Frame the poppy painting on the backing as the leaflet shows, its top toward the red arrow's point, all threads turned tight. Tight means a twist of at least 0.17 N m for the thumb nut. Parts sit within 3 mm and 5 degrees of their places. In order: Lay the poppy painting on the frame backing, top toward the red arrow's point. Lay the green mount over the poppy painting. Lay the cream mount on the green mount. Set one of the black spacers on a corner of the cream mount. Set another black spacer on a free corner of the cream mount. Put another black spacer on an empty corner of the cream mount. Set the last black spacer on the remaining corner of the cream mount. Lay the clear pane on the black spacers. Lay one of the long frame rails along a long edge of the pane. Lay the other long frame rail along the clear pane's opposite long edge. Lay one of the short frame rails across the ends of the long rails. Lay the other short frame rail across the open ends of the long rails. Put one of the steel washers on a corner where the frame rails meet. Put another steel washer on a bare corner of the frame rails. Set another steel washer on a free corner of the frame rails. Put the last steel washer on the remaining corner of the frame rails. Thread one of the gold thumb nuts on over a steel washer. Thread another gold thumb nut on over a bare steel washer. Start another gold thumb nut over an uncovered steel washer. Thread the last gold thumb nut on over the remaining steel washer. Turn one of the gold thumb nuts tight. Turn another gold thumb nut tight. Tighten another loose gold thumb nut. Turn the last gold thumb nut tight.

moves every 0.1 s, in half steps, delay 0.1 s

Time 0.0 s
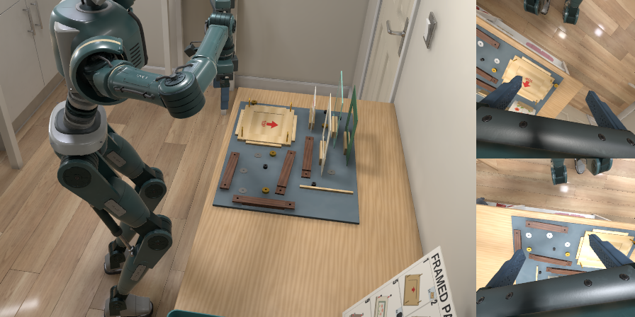C538 R489687558500600499479501598110e469642486 L486671635500600500479500598110e445628696

hold
R500494500 L500494500
R500482500e500482500 L500482500e500482500
R500466500e500464500 L500466500e500464500
R500454500e500456500 L500454500e500456500
R500450500e500456500 L500450500e500456498
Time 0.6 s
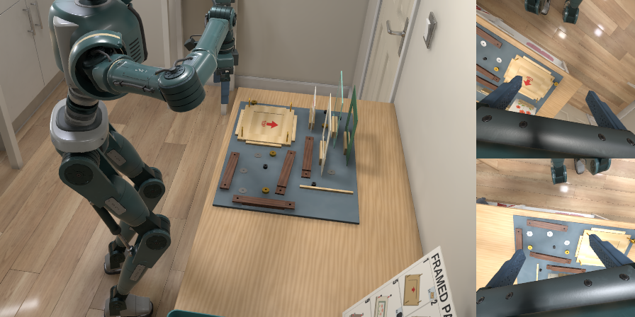C538 R489681558500600499479501598110e469638487 L486666635500600500479500598110e445624696

R500454500e500458500 L500454500e500458498
R500460500e500460500 L500460500e500460500
R500462500e500460500 L500462500e500460500
R500470500e500464500 L500470500e500464502
R500486500e500478498 L500486500e500478502
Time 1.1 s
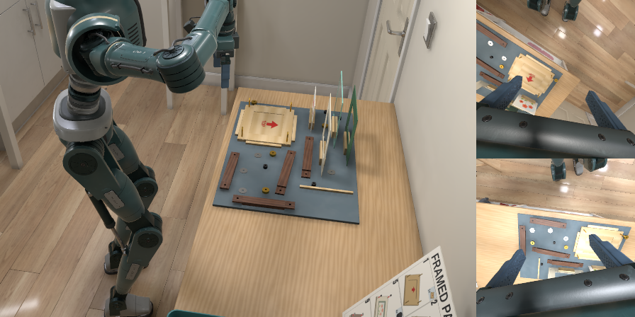C538 R489669558500600499479501598110e469626487 L486654635500600500479500598110e445612696

L500498500
hold
hold
hold
hold
B501498496
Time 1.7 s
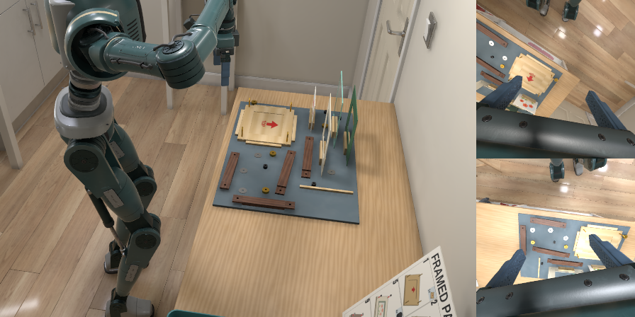C538 R489668558500600499479501598110e469623486 L486653635500600500479500598110e445609696

B505493488
B509487477
B512481467
B514475459
B517471452
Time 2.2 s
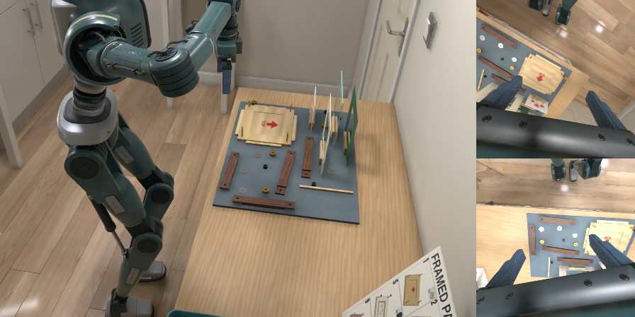C538 R491668545500600499487501599110e466623477 L495653621500600500487500599110e456609688

B519468446
B521466441
B521465439
B520465439
B520465441
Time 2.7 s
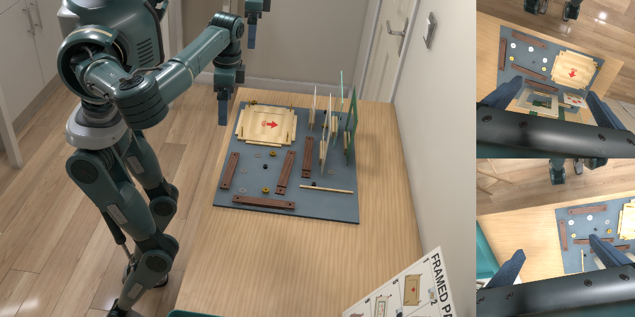C538 R492668507500600499509501600110e454623448 L512653581500600500509500600110e488609656

B519467445
B518470449
B516474454
B513478462
B510484472
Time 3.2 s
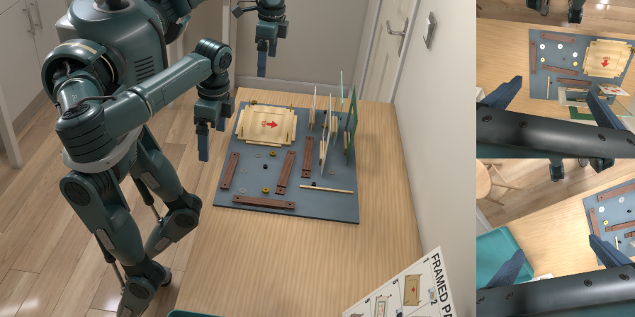C538 R485668473500600500528500596110e435623422 L520653542500600500528500596110e512609618

B507490482
B503495492
hold
hold
hold
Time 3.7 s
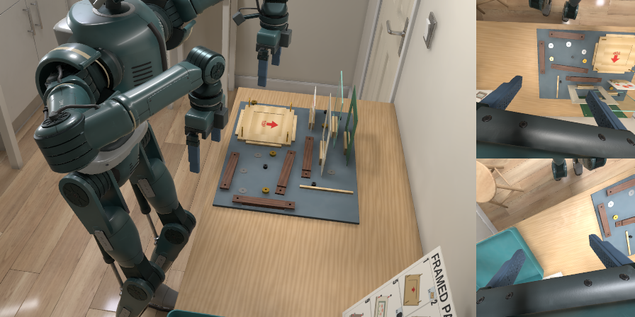C538 R483668466500600499533501594110e429623415 L520653533500600500532500595110e517609607

hold
hold
hold
hold
R487508490 L505496509500494500460
R471516475 L513496523500488500460
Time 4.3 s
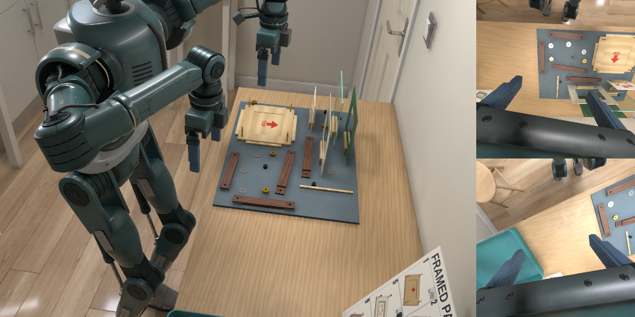C538 R483668466500600499533501594110e429623415 L520653533500600500533500595110e517609607

R453526460 L521512542500478500460
R439534449 L532532559500466500460
R431544446 L541544571500460500460
R429552447 L542546577500458500460
R431562450 L542548579500456500460e482528569
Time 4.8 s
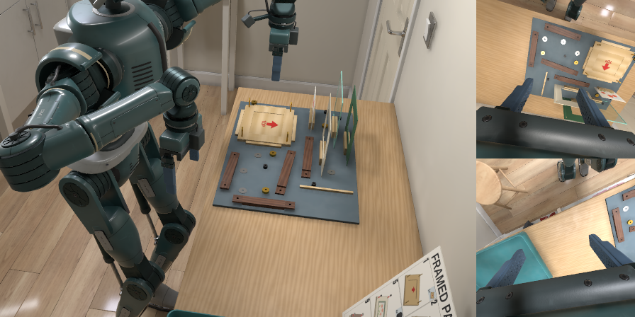C538 R467677453500600500533500595110e403635411 L529660548500600500504500600066e515616623

R436570458 L544550577500456500464e480528565
R446580469 L544548577500456500500e479530559
R453590476 L544548579500456500500e477530555
R460594485 L544548579500458500500e476530549
R467598494 L544548577500458500500e477528543
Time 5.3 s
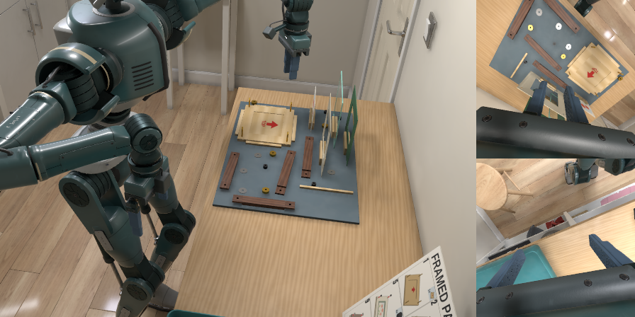C538 R452697444500600500533500595110e384642415 L540672568500600499466501594026e510622637

R474600499 L544550577500456500500
R476600503 L544548577500456500500
R476600503498502500500 L544548577500456500500
R476600503 L544548577502456500500
R478598503 L544548577502458500500
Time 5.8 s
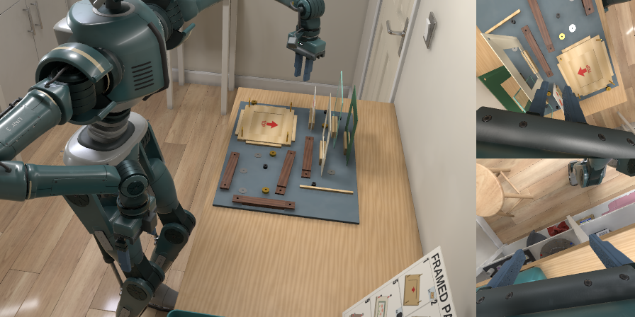C538 R444725444500600500533501594110e381643416 L551685590500600499430500572026e504630648

R480590503 L544548577500458500500
R484570502 L544548577500456500500
R488550502 L544550579500456500500e495512507
R492530501 L544550577500458500500e498510502
R496516501 L539550572500460498500e506512497
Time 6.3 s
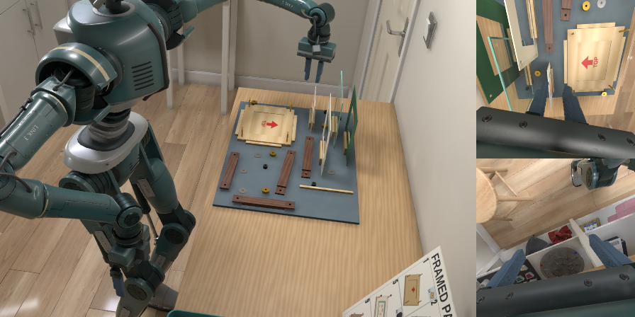C538 R439747445500600500533500594110e390646413 L563699612499600500407499537026e501635652

L529558551500470498500
L518560528500484498500
L509550511502494500500
R502500500 L502534502502498500500
L500522500
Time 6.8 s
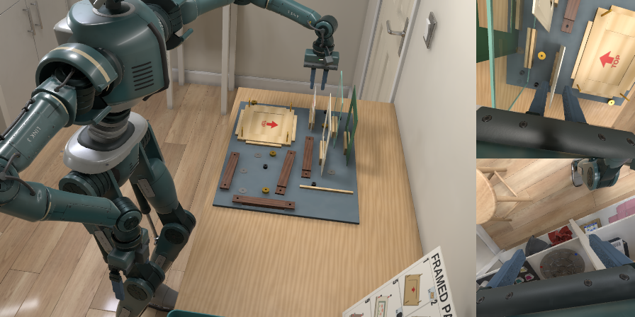C538 R439749445500600500533500594110e390647413 L570714624499600500401500515026e503639650

R500500500 L500514500
L500506498
hold
hold
hold
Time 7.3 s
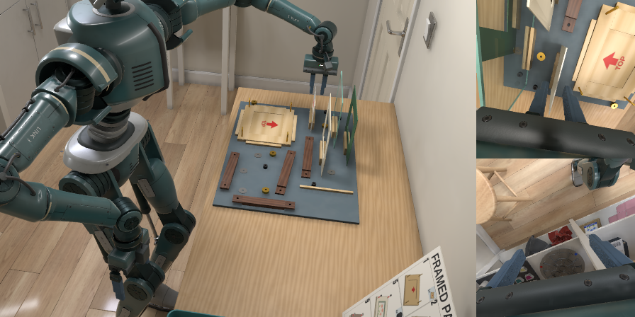C538 R439749445500600500533500594110e391647413 L570718624500600500401500514026e503640650

L498512502
L498524502
L498524502
L498520502
L498514502
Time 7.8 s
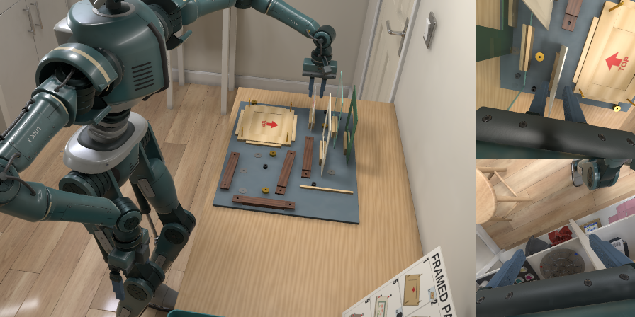C538 R439749445500600500533500594110e391647413 L570722624500600500401500514026e504642649

L498508500
L500504500
hold
hold
L500500500502500500474
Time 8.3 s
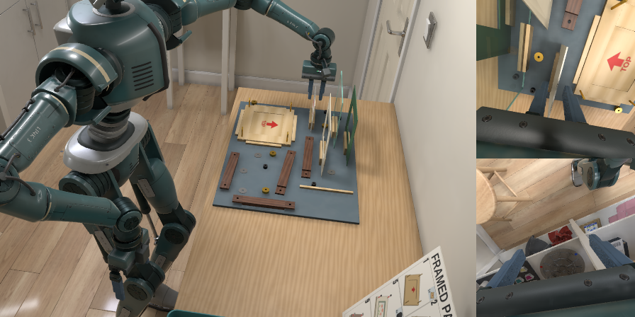C538 R439749445500600500533500594110e391647413 L569724624500600500401500514026e504642649

hold
hold
hold
hold
hold
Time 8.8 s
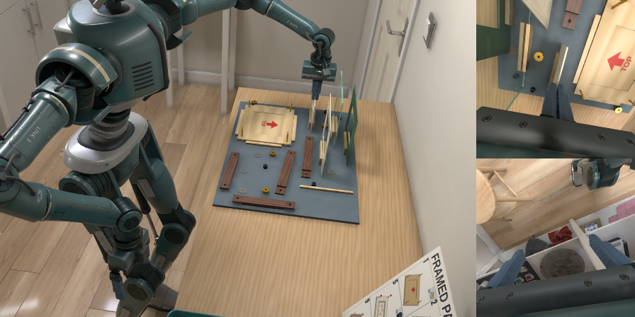C538 R439749445500600500533500594110e391647413 L569724624500600501401500514001e504642649

L500496500
L500482500
L500466500
L498444500
L494430499
L471436496501500508500
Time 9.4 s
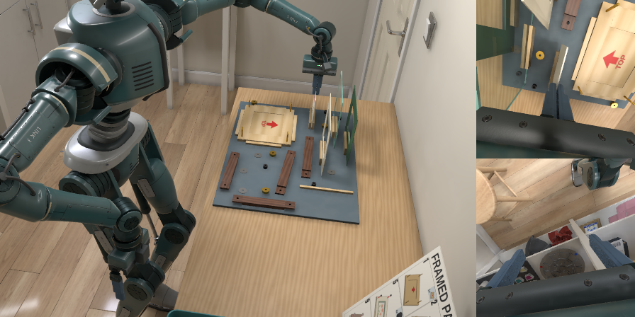C538 R439749445500600500533500594110e391647413 L569716624500600501401500514001e502640651

L442452489502500518500
L417478482503500524500
L401500480504500530500e480498517
L395510481504500532500e485498512
L397510479504500532500
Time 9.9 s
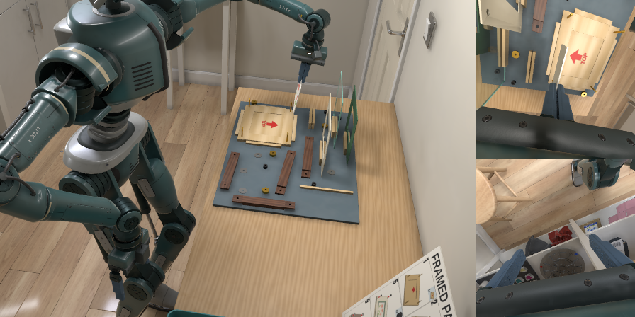C538 R439749445500600500533500594110e391646413 L552706621484599503402483514001e497638655

L399514479504500530500
L405520480504500528500
L434538486503500520500
L469554494501500510500
L490550497
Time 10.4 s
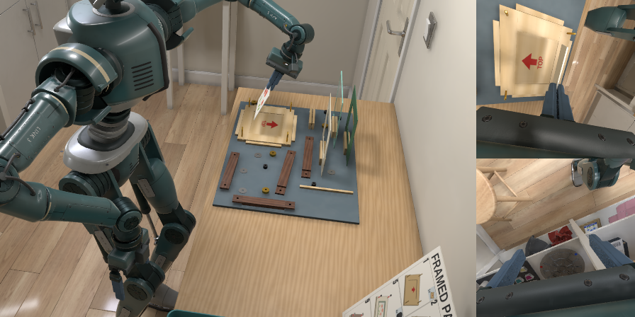C538 R439749445500600500533500594110e391647413 L527712616460592506409460513001e494640658

L498536498498498502500
L500522500
L500512500500500500500
hold
hold
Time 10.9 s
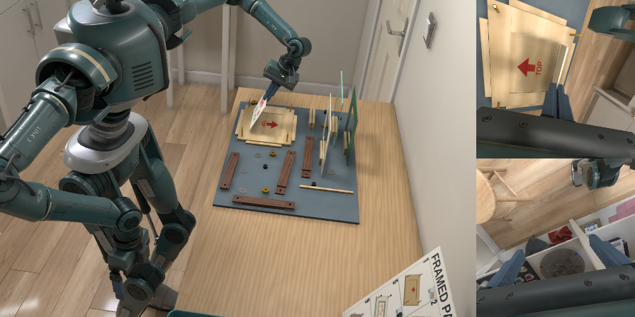C538 R439749445500600500533500594110e391647413 L526721615458591506410458513001e496642656

L500500500
hold
L500502500
L502506500
L502510500502500500500
L502510500
L500508500
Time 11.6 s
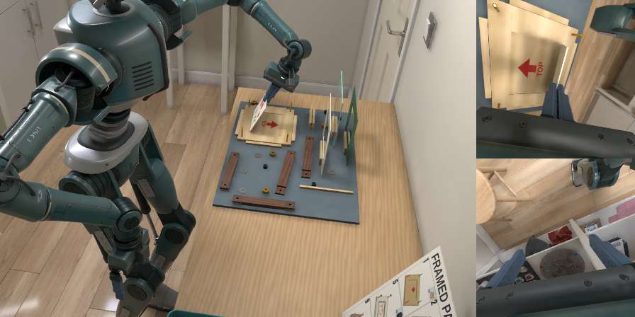C538 R439749445500600500533500594110e391647413 L526723615458591507410458512001e497642656

L500506500
L500504500500500500539
hold
hold
hold
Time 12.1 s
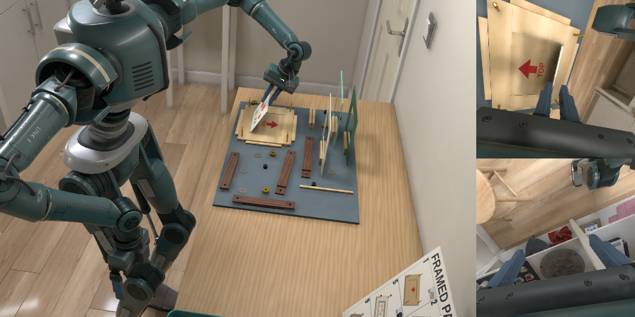C538 R439749445500600500533500594110e391647413 L526724615458591507410458512019e497642655

hold
hold
L502502500
L510508499
L520518497
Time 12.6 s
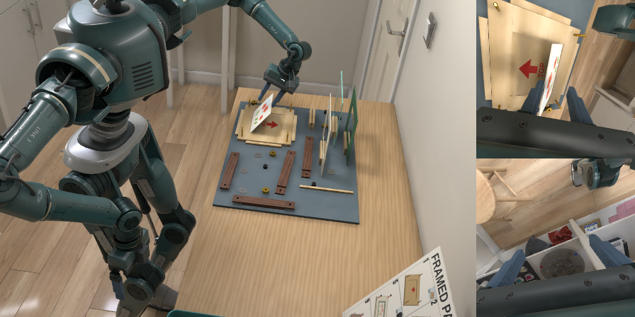C538 R439749445500600500533500594110e391647413 L527724615458591507410458512040e497642655

L526526497
L528530496e527502474
L526534495
L524534495
L518536498
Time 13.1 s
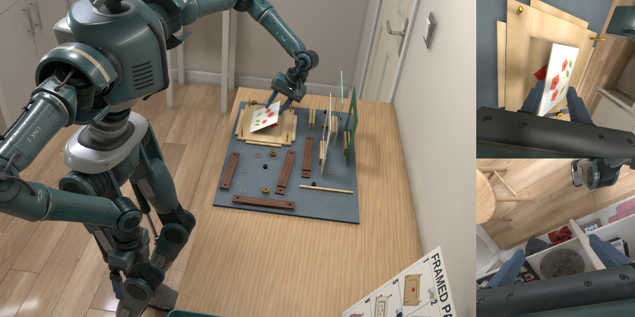C538 R439749445500600500533500594110e391646413 L533732614458590507410457512040e504644649

L514534498
L512530498
L508526499
L504520499
L504514499
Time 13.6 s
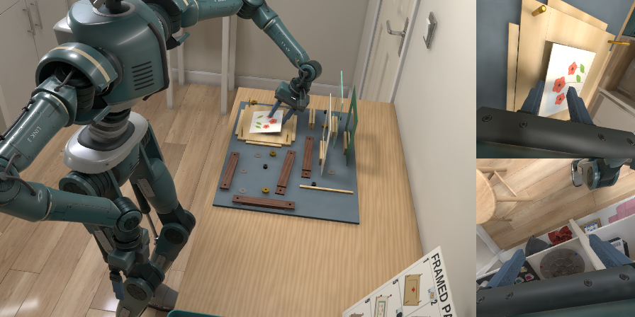C538 R439749445500600500533500594110e391646413 L537740614458590507410457512040e508648644

L502506500
hold
hold
hold
L508498499
L516492496
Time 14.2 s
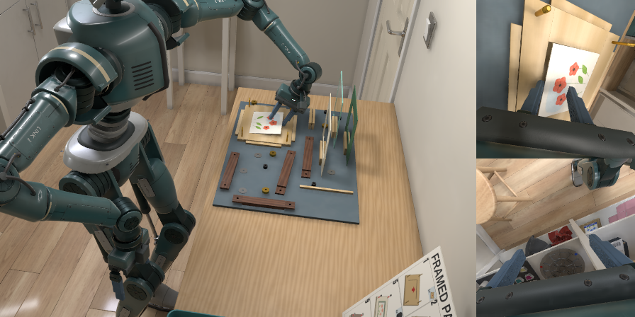C538 R439749445500600500533500594110e391646413 L537742614458591507410458512040e508649643

L522476495
L524456497
L518438498
L512426497500502498486
L515416492
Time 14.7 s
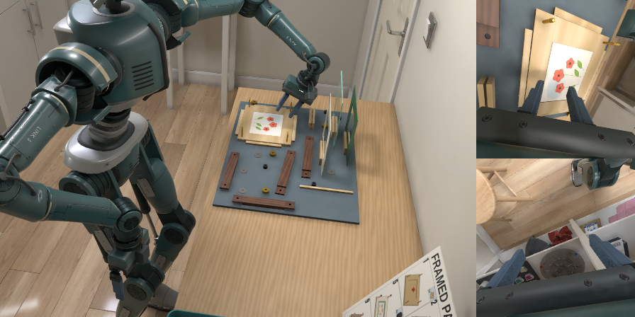C538 R439749445500600500533500594110e391646413 L542730613458591507410458512040e509646643

L524408485499500494500e496462502
L545418472499500490500
L564432462498500486500
L573438455498500484500
L575440454498500482500
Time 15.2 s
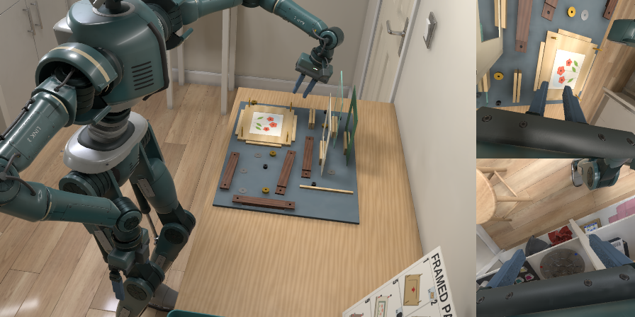C538 R439749445500600500533500594110e391646413 L554708606467594506407467513026e510637641

L577440452497500480500
L577440452496500482500
L575442454496500482500
L577440454497500480500
L575440454498500482500
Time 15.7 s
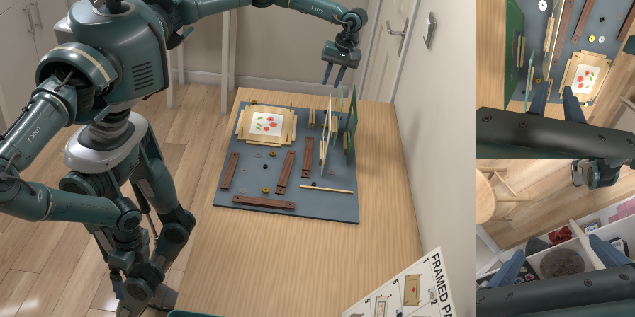C538 R439749445500600500533500594110e391646413 L576692593484599503402484514026e518632628

L575446452498500482500
L571482457498500482500
L558524464498500484500
L536558479
L513572494
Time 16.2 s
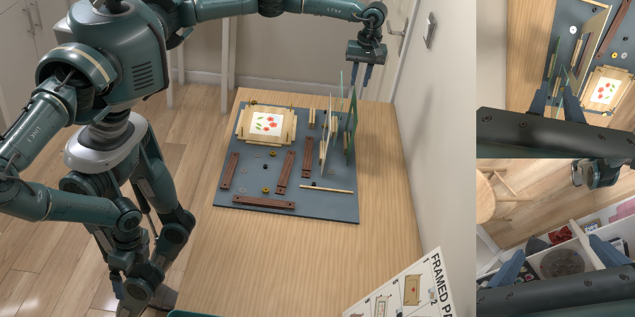C538 R439749445500600500533500594110e391646413 L594687582498600501401498514026e523631607

L502562502500500498500
L500542502
L500524500
L500514500
hold
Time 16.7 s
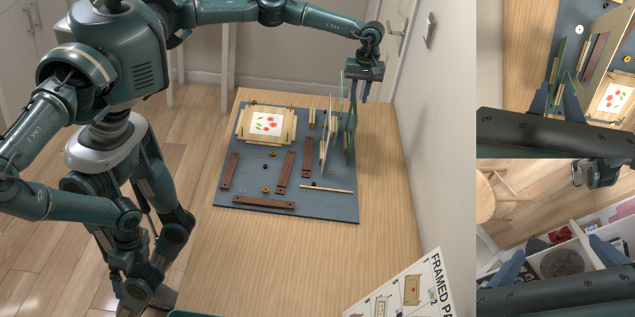C538 R439749445500600500533500594110e391646413 L594700581499600501401499514026e524638606

hold
L500500500
hold
L500502500
L500514500
L500528500
L500532500500500502500
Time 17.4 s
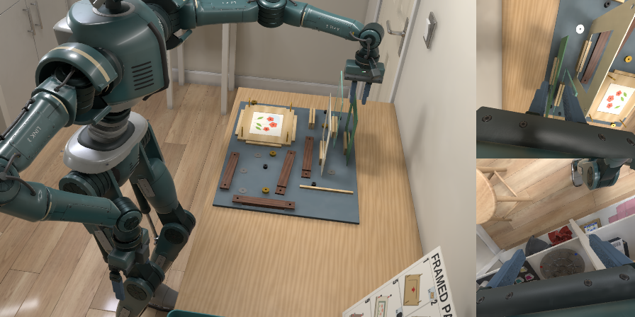C538 R439749445500600500533500594110e391646413 L594702582499600501401499514026e524639606

L500530500
L500522500
L500514500500500500474
hold
hold
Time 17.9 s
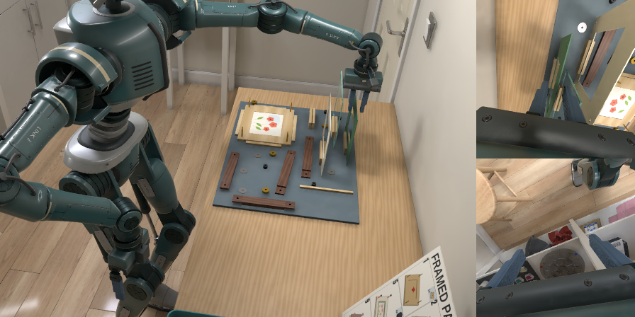C538 R439749445500600500533500594110e391646413 L594709582498600501401498514021e525643604

L500500500
hold
hold
L500498500
L500482500
L500462500
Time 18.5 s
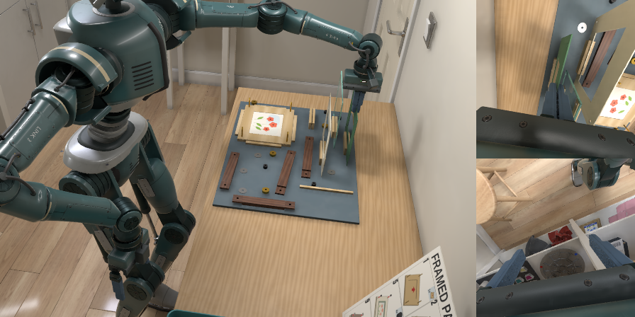C538 R439749445500600500533500594110e391646413 L594709582498600501401498514001e525643604

L498446500499500496500e495462523
L496432502499500490500e491448543
L492416503497500480500
L486406504497500474500
L482396502496500472500
